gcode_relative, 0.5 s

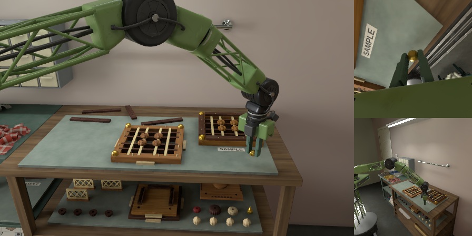R 1090 -276 61, 1 -1 -100, -2 -100 1, 23. Base. Camera 274 -727 625, 63 65 -42, 71 -70 -1

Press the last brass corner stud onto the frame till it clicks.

G91 G1 X-71.6 Y89.0 Z0.5 A0.4 B-0.2 C-3.8 S0.0
